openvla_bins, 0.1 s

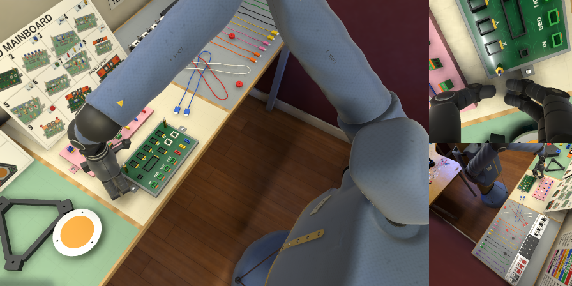R -295 112 939, -4 52 85, 57 72 -41, 15, tips 0 -20 159, 15 18 160, -15 18 160. Base. Camera 1618, 3 -52 -85

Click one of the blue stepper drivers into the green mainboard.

128 129 129 128 128 128 25 128 128 128 128 128 128 128 128 128 128 128 128
